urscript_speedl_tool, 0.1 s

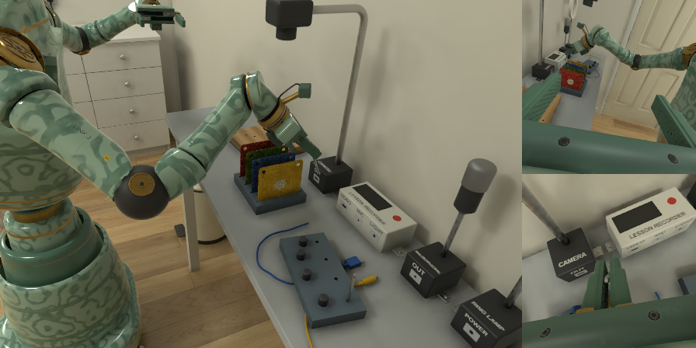R 137 409 714, 73 68 8, 17 -7 -98, 5. L -284 229 1144, 44 7 -90, -89 -7 -44, 110. Base. Camera 558, 2 55 83, 100 -4 0

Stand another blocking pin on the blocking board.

speedl(in_tool([0.002, -0.232, -0.036, 0.32, 0.07, -0.31]), a=5) # right
rq_move(255) # right
speedl(in_tool([0.000, 0.000, 0.000, 0.00, 0.00, 0.00]), a=5) # left
rq_move(0) # left
set_base([0.000, 0.000, 0.00])
